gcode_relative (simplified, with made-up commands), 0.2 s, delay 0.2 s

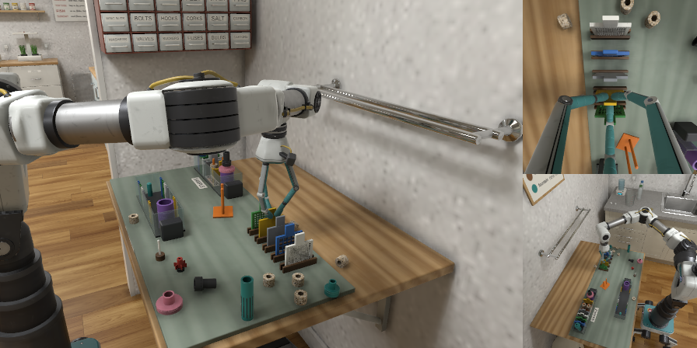R 602 -196 870, 0 0 -100, -87 50 0, 8, tips 0 -10 199, 8 5 199, -10 6 200. Base. Camera 185 -972 1332, 41 83 -38, 90 -44 0

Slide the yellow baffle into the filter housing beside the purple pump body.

G91 G1 X0.0 Y0.0 Z0.0 A0.0 B0.0 C0.0 S4.4
M100 (thumb) 0.0 1.2 0.1
M100 (index) -2.5 -1.4 -0.5
M100 (middle) 2.0 -0.4 -0.1
